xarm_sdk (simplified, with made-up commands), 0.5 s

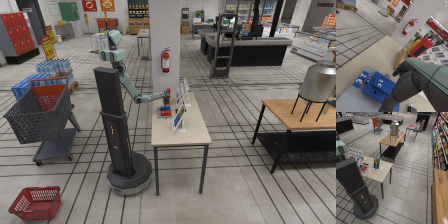R 534 -301 928, 0 0 -100, 94 35 0, 70, tips 19 -6 148, 20 114 151, 7 53 90, -13 48 80. Base. Camera -1429 -1126 2133, 79 32 -52, 37 -93 0
arm.set_servo_cartesian([533.9, -301.1, 927.5, 180.0, 0.2, 110.3])
arm.set_gripper_position(517)
arm.move_thumb(19.3, -5.9, 148.5)
arm.move_index(19.6, 113.7, 150.5)
arm.move_middle(7.5, 52.8, 90.1)
arm.move_ring(-13.4, 48.3, 79.8)
base.move(0.0, 0.0, 0.0)

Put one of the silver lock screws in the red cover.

arm.set_servo_cartesian([523.7, -336.2, 932.1, 180.0, -0.1, 91.9])
arm.set_gripper_position(359)
arm.move_thumb(19.5, 8.1, 148.8)
arm.move_index(19.6, 95.5, 139.7)
arm.move_middle(7.5, 52.9, 90.0)
arm.move_ring(-13.4, 48.2, 79.5)
base.move(0.1, 0.0, 0.0)
